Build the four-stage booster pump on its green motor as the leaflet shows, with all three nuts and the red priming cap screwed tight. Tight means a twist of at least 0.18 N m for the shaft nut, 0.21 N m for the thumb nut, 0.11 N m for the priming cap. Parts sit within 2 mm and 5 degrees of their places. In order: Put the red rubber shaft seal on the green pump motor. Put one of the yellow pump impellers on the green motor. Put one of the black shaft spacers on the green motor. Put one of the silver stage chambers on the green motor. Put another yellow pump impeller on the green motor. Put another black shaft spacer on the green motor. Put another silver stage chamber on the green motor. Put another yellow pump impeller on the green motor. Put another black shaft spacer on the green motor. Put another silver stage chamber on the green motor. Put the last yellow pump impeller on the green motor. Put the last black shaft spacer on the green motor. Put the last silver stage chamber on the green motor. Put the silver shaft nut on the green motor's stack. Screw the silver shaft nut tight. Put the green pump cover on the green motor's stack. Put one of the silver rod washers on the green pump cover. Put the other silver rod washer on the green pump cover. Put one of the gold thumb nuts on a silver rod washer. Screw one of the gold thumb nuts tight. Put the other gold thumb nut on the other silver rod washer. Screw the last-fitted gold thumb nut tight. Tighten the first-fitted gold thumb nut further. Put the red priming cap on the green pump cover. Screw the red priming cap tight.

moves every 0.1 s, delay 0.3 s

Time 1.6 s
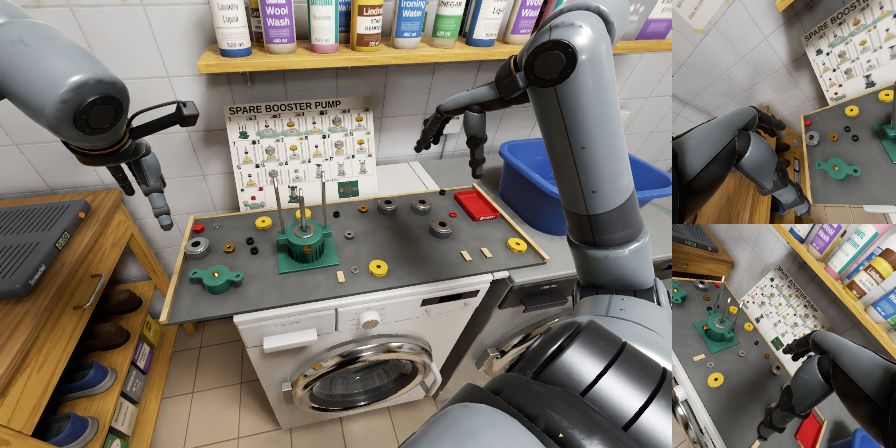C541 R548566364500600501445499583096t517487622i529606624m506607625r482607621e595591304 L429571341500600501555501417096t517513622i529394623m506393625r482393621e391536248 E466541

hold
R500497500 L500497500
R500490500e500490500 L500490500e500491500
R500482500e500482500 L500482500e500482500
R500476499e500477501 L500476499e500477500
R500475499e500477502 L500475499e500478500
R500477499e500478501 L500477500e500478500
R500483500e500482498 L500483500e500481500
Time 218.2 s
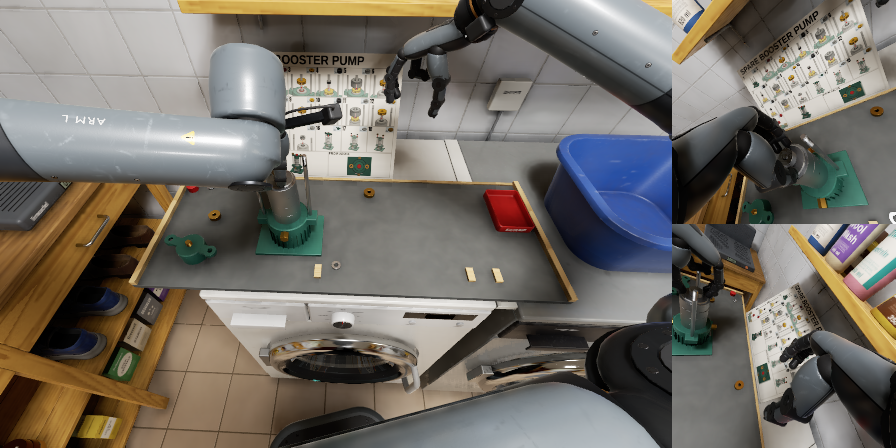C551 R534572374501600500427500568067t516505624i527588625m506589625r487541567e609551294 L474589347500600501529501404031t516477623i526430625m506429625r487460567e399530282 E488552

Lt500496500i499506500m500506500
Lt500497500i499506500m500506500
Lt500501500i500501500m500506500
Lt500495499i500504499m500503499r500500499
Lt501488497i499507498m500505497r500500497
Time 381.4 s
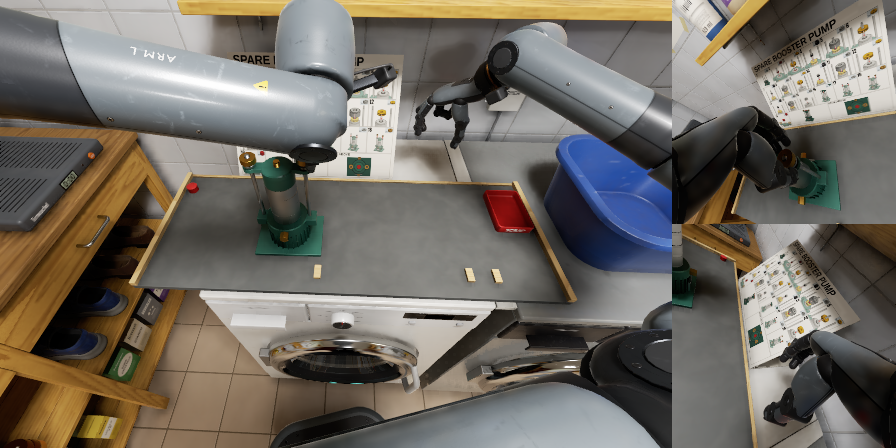C551 R556600389501600500427500568067t516505624i527588625m506589625r487541567e610560292 L485581347501600501553500415033t516478624i526428625m506429625r487459566e415519288 E488552

hold
hold
L501499500
hold
L500500499
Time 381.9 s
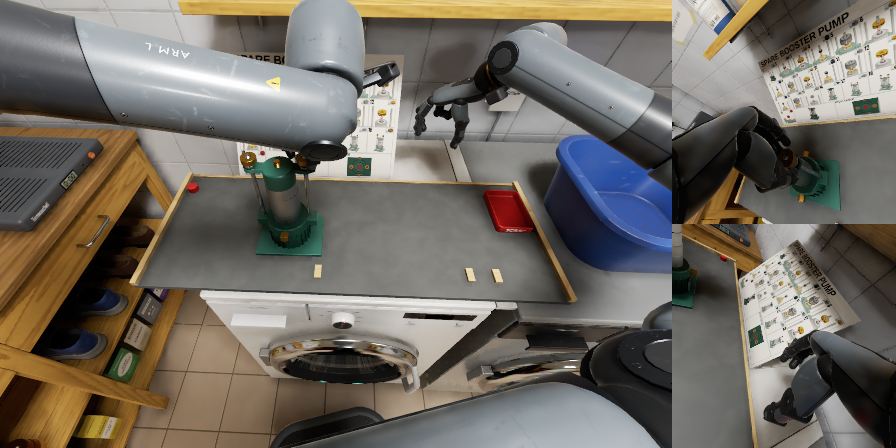C551 R556600389501600500427500568067t516505624i527588625m506589625r487541567e610560293 L485581347500600501556500417033t516478624i526428625m506429625r487459566e417518288 E488552

hold
hold
Lt500498500i500502500m500502500
L500500500t500495500i499506500m500506500
Lt500495500
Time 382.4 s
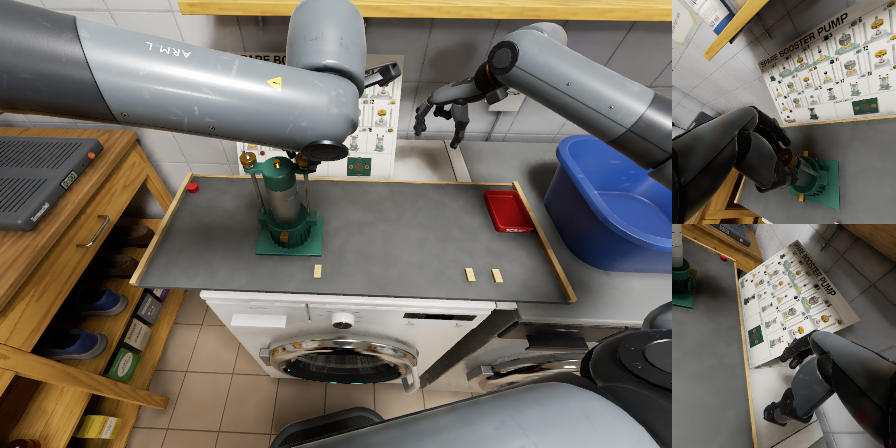C551 R556600389501600500427500568067t516505624i527588625m506589625r487541567e610560293 L486580347500600501556500417033t516478624i526428625m506429625r487459566e417518288 E488552

Lt500495500i499506500m500506500
Lt500501500i499506500m500506500
Lt500501500i499506500m500506500
Lt501496499i500502499m500502499
Lt501487497i500504498m500503497r500500499
Lt502480495i500506497m500506496r500500497
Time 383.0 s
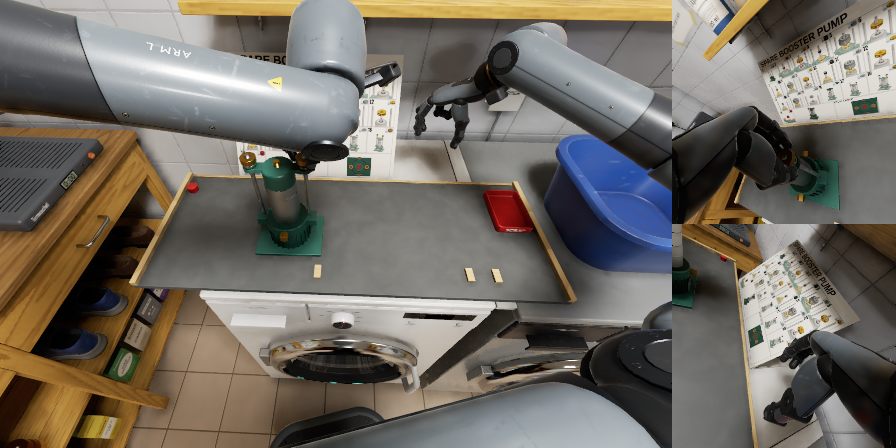C551 R556600389501600500427500568067t516505624i527588625m506589625r487541567e610560293 L486580347500600501556500417022t516474624i525435625m506436625r487459566e417518289 E488552

Lt502479494i499509497m500508496
Lt502481495r500500497
L500499500500505500500r500500497
L500499500500512500500t501485496i499508498m500507498
L499499500500526499500t501488497i499507498m500506498r500500497
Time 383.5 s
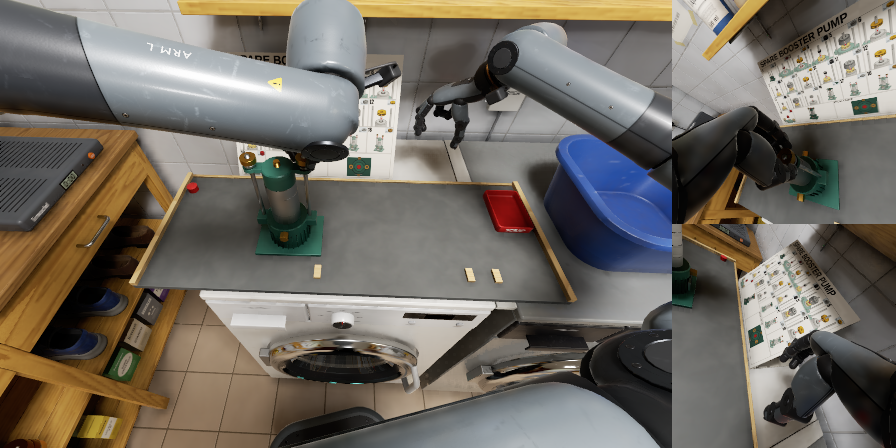C551 R556600389501600500427500568067t516505624i527588625m506589625r487541567e610560293 L486581347500600501556500417019t517472623i525437625m506437624r487459564e417518289 E488552

L499500500499541499500e466508483
L499500499500549499500t501487496r500499497
L499500499500552499500t501484496m500507497
L500500499500551500500t501483495i499509498m500508497r500499498e473511483
L500500500500548499500t501482495i499510497m500509497r500499498
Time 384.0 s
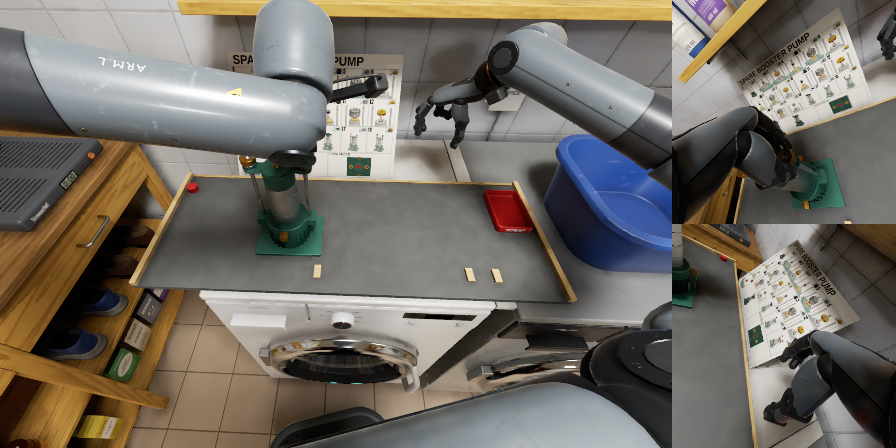C551 R556599389500600500427500568067t516505624i527588625m506589625r487541567e610560293 L486580347500600500522500402019t517473624i525437625m506437625r487459560e408520284 E488552

L499500500500546499500r500499499
L499500500500545499500
L500500501500546499500e499530512
L499500501499547499500
L499500501499549500500
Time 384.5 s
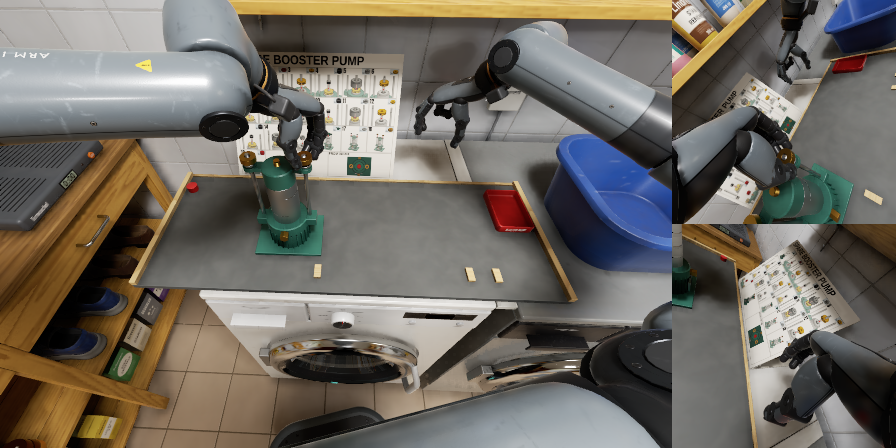C551 R556599389500600500427500568067t516505624i527588625m506589625r487541567e610559293 L485580347500600500435500424019t517472623i525437625m506437625r486458557e395527277 E488552

L500500501499551500500
L500500501499551500500
L500500501499552500500
L500500501499547500500
L500500501499528500500
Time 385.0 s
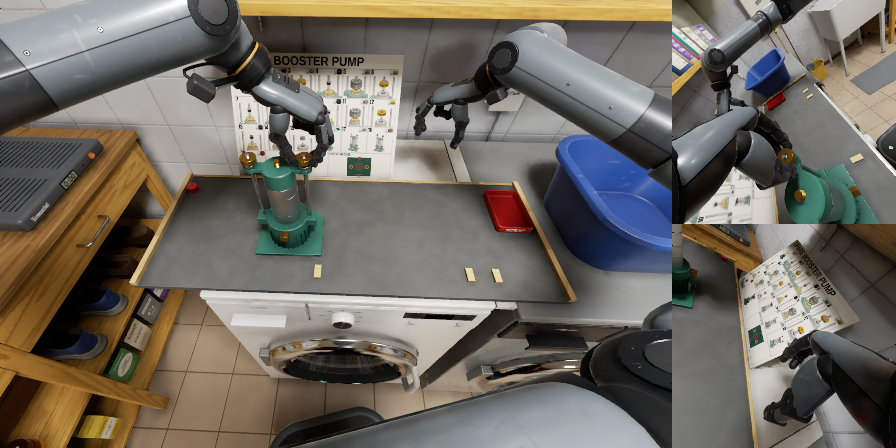C551 R556600389501600500427500568067t516505624i527588625m506589625r487541567e610560293 L485581347499600500400499503019t517472624i525437625m506437625r486457557e401541287 E488552

L500500500499510500500
hold
hold
Lt500487496i500507498m500506497
Lt500496499i500502499m500502499
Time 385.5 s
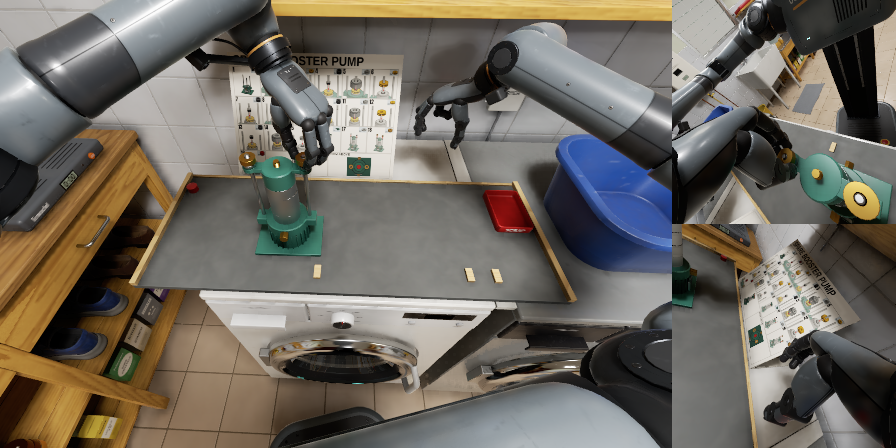C551 R556600389501600500427500568067t516505624i527588625m506589625r487541567e610560293 L485581347500600500421500562019t517472624i525437625m506437625r486457557e415546296 E488552

Lt500501500i500499500m500499500
Lt500501500i500499500m500499500
Lt500502500i500498500m500498500
Lt500502500i500498500m500498500
Lt500506500i501493500m500492500r500501502
Lt500505500m500494500r500501505
Lt500502500i500496500r500502506
Lr500502506
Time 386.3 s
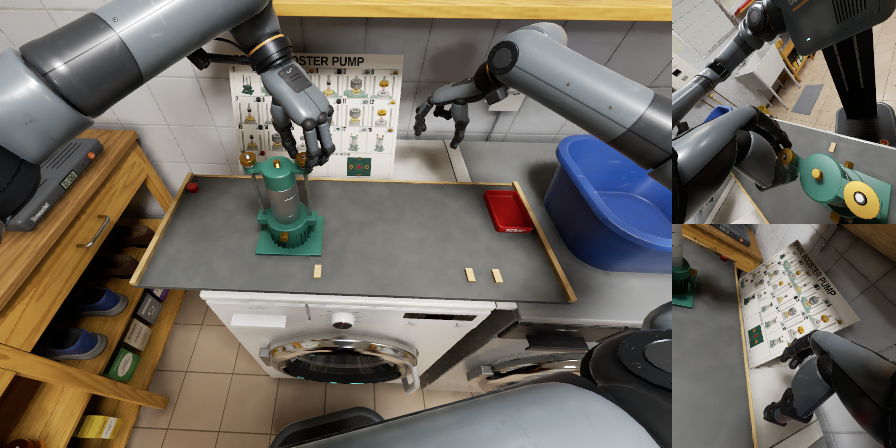C551 R556600389501600500427500568067t516505624i527588625m506589625r487541567e610560292 L485581347500600499421500562024t517475624i525434625m506434625r486457557e416546296 E488552

L500500500500495500500r500501505
L500500500501476500500e476495488
L499500500501457500500r500500502
L498499499500448500500r500500501
L499499498500446500500e463481471
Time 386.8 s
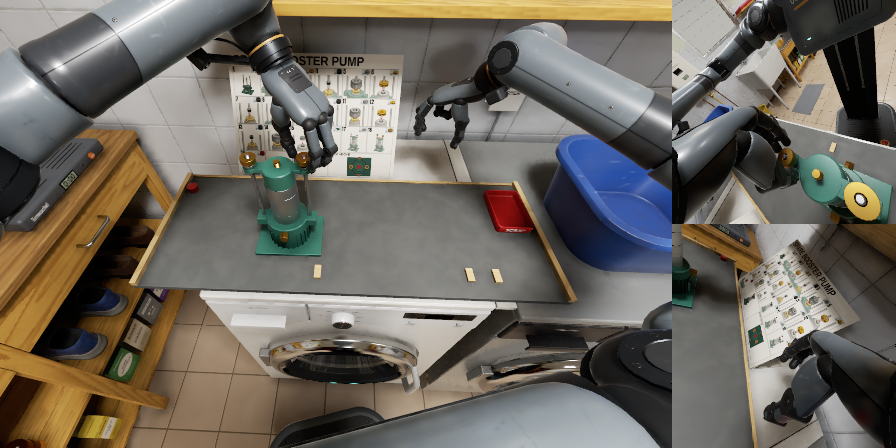C551 R556600389501600500427500568067t516505624i527588625m506589625r487541567e610560292 L485581347500600499420500560033t517479624i526428625m506428625r487460564e415546296 E488552

L501499498500448499500
L502500499501450499500
L501500499501452499500
L501499499501454499500
L501500499500454500500
